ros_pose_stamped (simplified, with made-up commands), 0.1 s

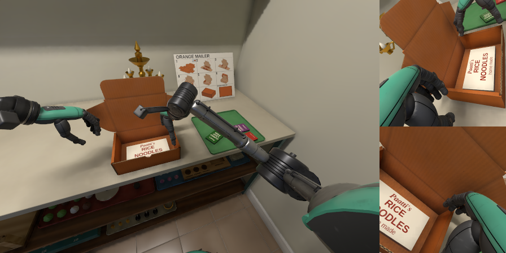R 522 -91 931, 0 0 -100, 100 9 0, 96, tips 15 -12 123, 21 106 124, 4 106 125, -13 107 121, -28 104 102. L 540 168 961, -1 -15 -99, -61 79 -11, 31, tips 15 -24 124, 21 -70 125, 4 -70 125, -12 -71 122, -28 -73 109. Base. Head -19 33. Camera 147 -29 1287, 70 -28 -66, -33 -94 5
right_pose: {position: {x: 0.5221, y: -0.0913, z: 0.9309}, orientation: {x: 0.674, y: 0.739, z: -0.002, w: 0.001}}
right_gripper: {position: 0.0960}
right_thumb: {thumb_x: 0.0150, thumb_y: -0.0120, thumb_z: 0.1227}
right_index: {index_x: 0.0211, index_y: 0.1056, index_z: 0.1239}
right_middle: {middle_x: 0.0042, middle_y: 0.1064, middle_z: 0.1253}
right_ring: {ring_x: -0.0129, ring_y: 0.1066, ring_z: 0.1215}
right_little: {little_x: -0.0277, little_y: 0.1043, little_z: 0.1022}
left_pose: {position: {x: 0.5402, y: 0.1675, z: 0.9615}, orientation: {x: 0.319, y: -0.945, z: 0.070, w: 0.030}}
left_gripper: {position: 0.0313}
left_thumb: {thumb_x: 0.0146, thumb_y: -0.0236, thumb_z: 0.1243}
left_index: {index_x: 0.0211, index_y: -0.0697, index_z: 0.1248}
left_middle: {middle_x: 0.0039, middle_y: -0.0699, middle_z: 0.1252}
left_ring: {ring_x: -0.0125, ring_y: -0.0706, ring_z: 0.1216}
left_little: {little_x: -0.0276, little_y: -0.0727, little_z: 0.1092}
base: {forward: 0.0000, left: 0.0000, turn_left: 0.000}
head: {pan: -0.338, tilt: 0.580}

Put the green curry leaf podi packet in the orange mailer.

right_pose: {position: {x: 0.5188, y: -0.1197, z: 0.9306}, orientation: {x: 0.664, y: 0.747, z: -0.002, w: 0.000}}
right_thumb: {thumb_x: 0.0150, thumb_y: -0.0129, thumb_z: 0.1227}
right_index: {index_x: 0.0212, index_y: 0.1060, index_z: 0.1241}
right_middle: {middle_x: 0.0043, middle_y: 0.1065, middle_z: 0.1253}
right_little: {little_x: -0.0277, little_y: 0.1043, little_z: 0.1023}
left_pose: {position: {x: 0.5401, y: 0.1671, z: 0.9617}, orientation: {x: 0.319, y: -0.945, z: 0.069, w: 0.030}}
left_gripper: {position: 0.0310}
left_thumb: {thumb_x: 0.0146, thumb_y: -0.0230, thumb_z: 0.1243}
left_index: {index_x: 0.0211, index_y: -0.0698, index_z: 0.1248}
left_middle: {middle_x: 0.0040, middle_y: -0.0700, middle_z: 0.1251}
left_ring: {ring_x: -0.0125, ring_y: -0.0703, ring_z: 0.1216}
left_little: {little_x: -0.0279, little_y: -0.0732, little_z: 0.1091}
base: {forward: 0.0000, left: -0.0002, turn_left: 0.000}
